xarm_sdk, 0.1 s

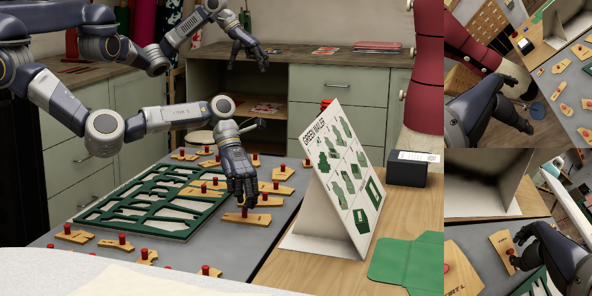R 644 -61 52, 0 0 -100, 70 -72 0, 29, tips 15 25 125, 24 69 125, 6 69 125, -10 40 66, -22 39 59. L 458 502 289, 0 0 -100, -100 0 0, 96, tips 15 12 123, 23 -106 124, 6 -106 125, -10 -40 66, -21 -39 60. Base. Camera 1099 -1389 612, -35 89 -29, 93 36 -1
right.set_servo_cartesian([644.1, -61.1, 51.7, -180.0, -0.1, 44.1])
right.set_gripper_position(259)
right.move_thumb(15.2, 24.8, 124.5)
right.move_index(24.2, 68.7, 125.2)
right.move_middle(6.1, 69.2, 125.4)
right.move_ring(-9.5, 40.1, 65.9)
right.move_little(-21.6, 39.2, 59.4)
left.set_servo_cartesian([458.2, 502.1, 288.6, 179.9, -0.1, -90.0])
left.set_gripper_position(850)
left.move_thumb(15.1, 12.3, 123.0)
left.move_index(23.3, -105.5, 124.3)
left.move_middle(5.9, -106.1, 125.3)
left.move_ring(-9.7, -40.2, 66.3)
left.move_little(-21.4, -39.1, 59.8)
base.move(0.0, 0.0, 0.0)

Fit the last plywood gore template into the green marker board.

right.set_servo_cartesian([643.7, -60.4, 50.4, -180.0, -0.1, 44.1])
right.set_gripper_position(239)
right.move_thumb(15.3, 27.2, 124.5)
right.move_index(24.2, 66.7, 125.2)
right.move_middle(6.1, 67.3, 125.4)
right.move_ring(-9.5, 40.1, 66.0)
right.move_little(-21.3, 39.3, 58.9)
left.set_servo_cartesian([458.3, 502.1, 288.5, 179.9, -0.1, -90.0])
left.move_thumb(15.0, 12.0, 123.1)
left.move_index(23.1, -105.6, 124.3)
left.move_middle(6.0, -106.2, 125.3)
left.move_ring(-9.8, -40.5, 66.4)
left.move_little(-21.3, -39.5, 60.7)
